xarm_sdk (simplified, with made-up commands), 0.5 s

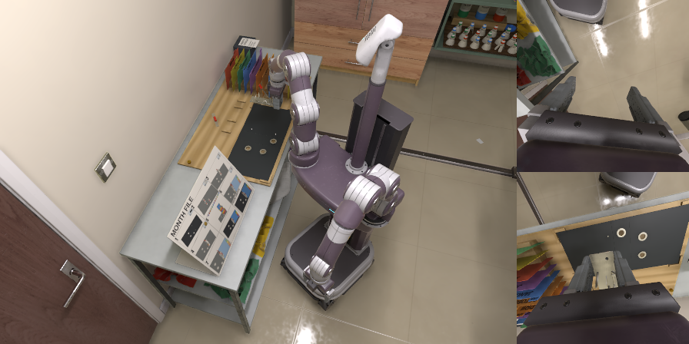R -71 -490 223, 0 0 -100, 87 49 0, 40. L 401 228 115, 0 0 -100, 0 100 0, 94. Base. Camera 792 480 1482, -34 -47 -81, -75 66 -6
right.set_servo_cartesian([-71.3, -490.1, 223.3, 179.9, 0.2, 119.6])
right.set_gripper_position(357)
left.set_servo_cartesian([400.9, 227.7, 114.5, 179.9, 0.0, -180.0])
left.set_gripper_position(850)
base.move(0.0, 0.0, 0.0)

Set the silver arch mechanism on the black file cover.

right.set_servo_cartesian([-65.2, -492.8, 137.6, 180.0, 0.2, 119.6])
right.set_gripper_position(265)
left.set_servo_cartesian([402.2, 228.4, 113.7, 179.9, 0.0, -180.0])
base.move(0.3, 0.2, 0.0)
